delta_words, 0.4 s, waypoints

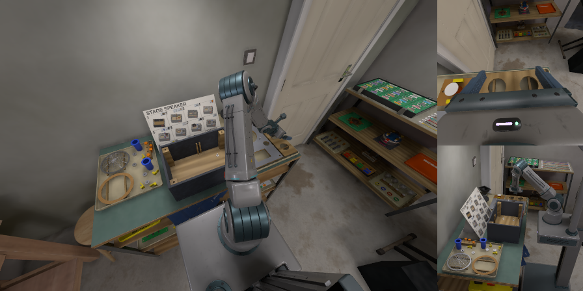R 399 640 641, 75 57 34, 42 0 -91, 110. Base. Camera 1598, 0 77 64, 100 0 0

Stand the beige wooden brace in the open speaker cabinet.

R down 6 tipaway 0 close 40 B500500500
